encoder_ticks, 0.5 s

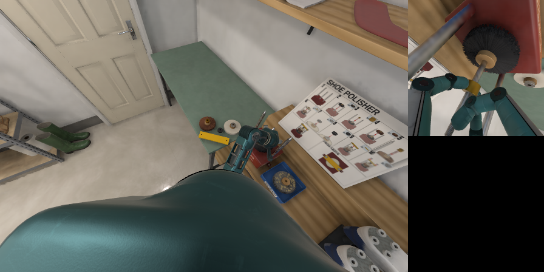R joints 13 12 111 -46 -82 -85, 542 -202 181, 64 -25 -73, 26 96 -10, 26, tips 0 -22 142, -18 -11 99, -18 10 154. Torso joints 701. Camera 95 18 800, 49 14 -86, 27 -96 0
2195,2184,3314,1522,1117,1081,26,0,-22,142,-18,-11,99,-18,10,154,701

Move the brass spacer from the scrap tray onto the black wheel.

2194,2150,3227,1503,1199,1173,12,0,-15,143,-18,-11,99,-15,9,149,701
